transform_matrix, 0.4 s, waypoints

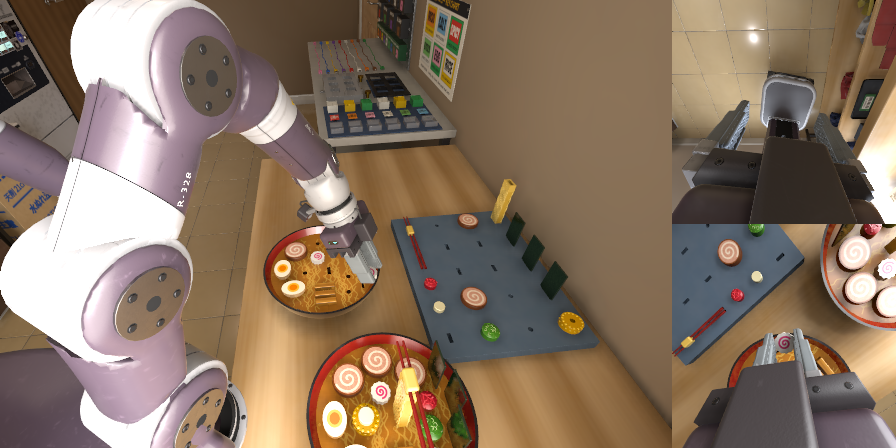R 344 -398 128, -13 -41 -90, -95 32 -1, 27. L 342 78 78, 0 0 -100, 0 -100 0, 94. Base. Camera -52 -392 594, 74 10 -67, 10 -99 -3
right matrix: -0.290 -0.948 -0.130 0.344 -0.853 0.317 -0.414 -0.398 0.434 -0.009 -0.901 0.128; gripper: 0.027
left matrix: 1.000 0.000 -0.002 0.342 0.000 -1.000 0.001 0.078 -0.002 -0.001 -1.000 0.078; gripper: 0.094
base: 0.000 0.000 0.000

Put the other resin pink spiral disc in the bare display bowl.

right matrix: -0.291 -0.947 -0.135 0.338 -0.857 0.320 -0.404 -0.359 0.425 -0.002 -0.905 0.108; gripper: 0.000
left matrix: 1.000 0.000 -0.001 0.341 0.000 -1.000 0.000 0.078 -0.001 0.000 -1.000 0.078
